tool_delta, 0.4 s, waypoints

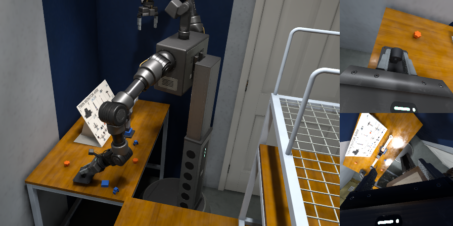R -99 532 1948, 0 100 0, 77 0 64, 110. L -371 1132 1292, -78 61 17, 21 -1 98, 31. Base. Camera 2013, 4 50 86, 100 -7 0

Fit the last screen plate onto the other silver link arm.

R501502500500500500500 L558635486482462496469 B500500500
